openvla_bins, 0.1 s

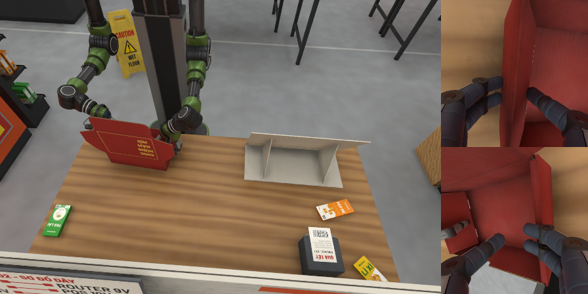R -440 -56 1104, 44 67 60, -86 13 49, 22, tips 0 -20 146, 12 19 147, -12 19 147. L -233 12 1133, -22 64 74, -96 -26 -6, 27, tips 0 22 144, 12 -21 146, -12 -21 146. Base. Camera 955, 2 -61 -80

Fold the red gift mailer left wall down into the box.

128 128 128 128 128 128 81 128 128 128 128 128 128 128 128 128 129 129 129 128 129 127 0 128 125 126 128 130 127 128 130 127 128 128 128
